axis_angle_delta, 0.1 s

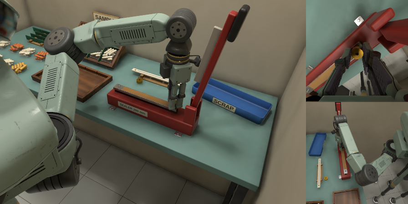R 621 -15 95, 0 0 -100, -40 -92 0, 24. Base. Camera 157 -396 577, 54 55 -64, 73 -68 3

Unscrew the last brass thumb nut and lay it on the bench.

position: 0.0 0.0 0.0; rotation: 0.00 0.00 1.00 20.0; gripper: 1.6
